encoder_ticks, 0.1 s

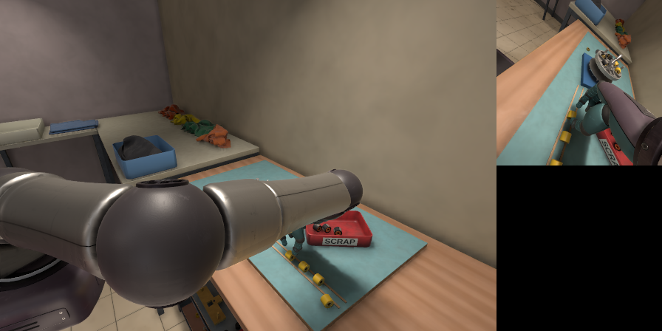R joints 52 79 71 78 -36 69 -89, 552 -37 58, -1 0 -100, -14 99 0, 12, tips 15 28 125, 15 66 125, 6 43 73, -10 40 66, -21 39 60. Torso joints 645. Base. Camera 273 -457 502, 35 84 -41, 92 -40 -3
2643,2952,2854,2936,1635,2834,1038,12,15,28,125,15,66,125,6,43,73,-10,40,66,-21,39,60,645,0,0,2048

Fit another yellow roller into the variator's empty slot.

2633,2968,2846,2924,1627,2841,1014,12,15,27,124,15,66,126,7,43,73,-10,40,65,-21,39,59,644,0,0,2048
